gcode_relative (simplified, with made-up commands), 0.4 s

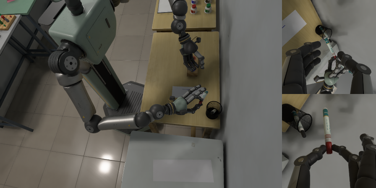R 680 -99 235, 73 62 -29, -14 56 82, 9, tips 0 -14 144, 23 79 145, 0 12 146, -23 83 143. L 615 75 281, 58 -42 -69, 69 -19 70, 40, tips 0 30 145, 23 -28 147, 0 -28 147, -23 -28 146. Base. Camera 735 -518 1180, -34 34 -88, 90 40 -19

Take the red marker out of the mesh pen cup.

T1 G91 G1 X-51.0 Y7.3 Z7.1 A13.1 B-1.1 C-10.5 S0.0
T1 M100 (ring) 0.0 1.7 -1.4
T2 G91 G1 X-14.2 Y-50.3 Z-9.7 A0.3 B-0.4 C0.5 S40.1
